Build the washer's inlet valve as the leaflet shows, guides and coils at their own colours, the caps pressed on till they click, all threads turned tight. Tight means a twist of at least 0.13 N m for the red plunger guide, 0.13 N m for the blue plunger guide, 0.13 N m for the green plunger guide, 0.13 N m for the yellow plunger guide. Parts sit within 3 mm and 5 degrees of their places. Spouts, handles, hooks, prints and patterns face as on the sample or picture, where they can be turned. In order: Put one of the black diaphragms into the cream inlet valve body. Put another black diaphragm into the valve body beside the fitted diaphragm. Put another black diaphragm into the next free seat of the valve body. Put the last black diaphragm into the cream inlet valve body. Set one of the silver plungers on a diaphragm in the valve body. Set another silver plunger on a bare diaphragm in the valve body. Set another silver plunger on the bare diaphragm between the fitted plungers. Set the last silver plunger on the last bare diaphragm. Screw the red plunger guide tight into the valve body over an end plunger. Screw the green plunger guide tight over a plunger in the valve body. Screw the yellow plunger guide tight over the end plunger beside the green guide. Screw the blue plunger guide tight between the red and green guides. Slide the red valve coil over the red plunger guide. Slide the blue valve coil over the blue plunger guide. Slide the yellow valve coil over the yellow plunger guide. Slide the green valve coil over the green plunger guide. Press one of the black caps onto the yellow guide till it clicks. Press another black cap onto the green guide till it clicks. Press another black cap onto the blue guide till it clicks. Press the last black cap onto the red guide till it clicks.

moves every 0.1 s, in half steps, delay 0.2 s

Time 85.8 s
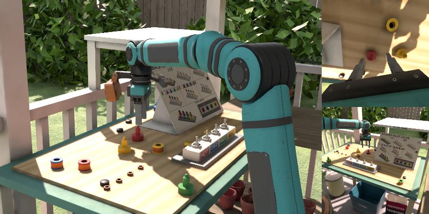C516 R482610581501600500482500402059

R502504502
hold
hold
hold
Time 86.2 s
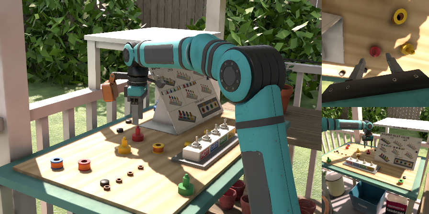C516 R480613585500600500483500402059

hold
R504498500
hold
hold
hold
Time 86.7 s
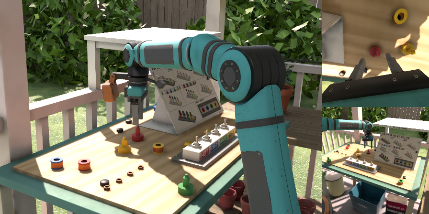C516 R480613585500600500483500402059

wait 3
R500514498
R500534498
R500556498
R500564498
R500556498
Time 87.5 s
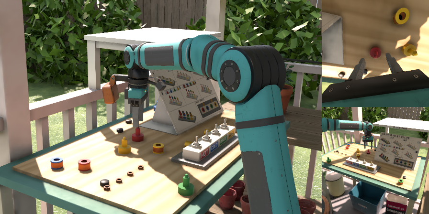C516 R480616585500600500483500402059

R500542498
R500522498
hold
R500500498
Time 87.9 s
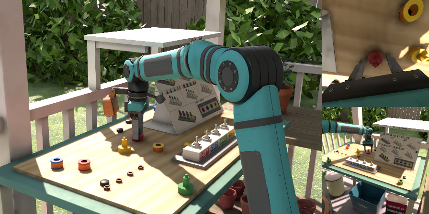C516 R480627585500600500483500402059

R500498498500500500479
hold
hold
hold
hold
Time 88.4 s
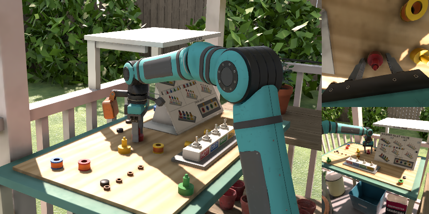C516 R480628585500600500483500402059

hold
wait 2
R504478496500498500496
R509460491500492500500
R529450470500466500500
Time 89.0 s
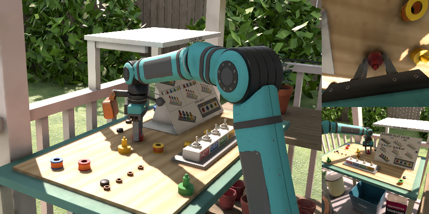C516 R480628585500600500483500402041

R551452446500438500500
R572458428500416500500
R581462420500408500500
R583466420498404500500
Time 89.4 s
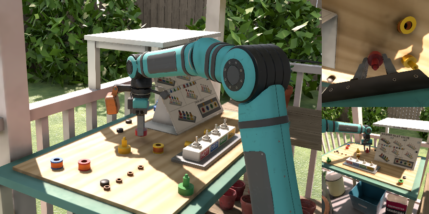C516 R484621580500600500502500400041

R583464422498404500500
R586460425498404500500
R586454427500404500500
R588452427500404500500
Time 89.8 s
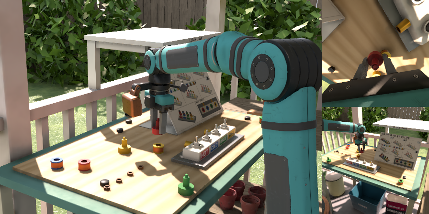C516 R499614566500600500560500420041

R588452429500406498500
R586456433500410498500
R577466440500418498500
R556486456498442498500
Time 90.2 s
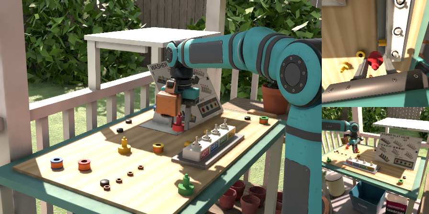C516 R518605551499600500597501477041

R532504475498466498500
R513510489
R504504496500496500500
R502498498
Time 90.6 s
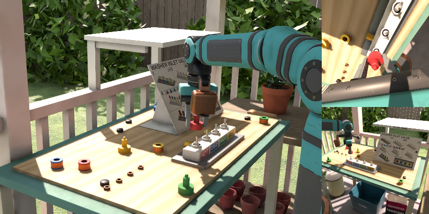C516 R527603543500600500599500512041

hold
hold
hold
hold
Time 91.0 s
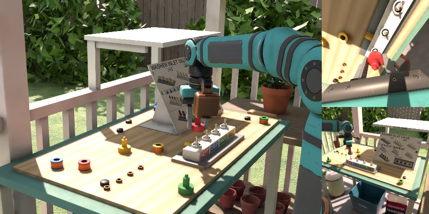C516 R527604543500600500599500513041

hold
R500514498
R500530498
R500542498
R500540498
R500534498
R500530498
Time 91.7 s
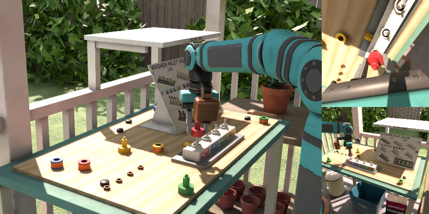C516 R527609543500600500599500512041

R500524498
R500518498
R500510498
hold
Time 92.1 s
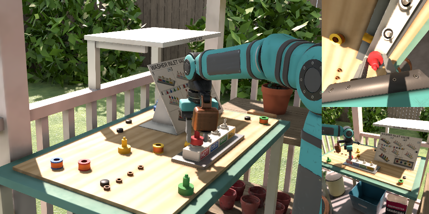C516 R527615543500600500599500512041

hold
R500504498500546500500
R500504498500592500500
R500504498500624500500
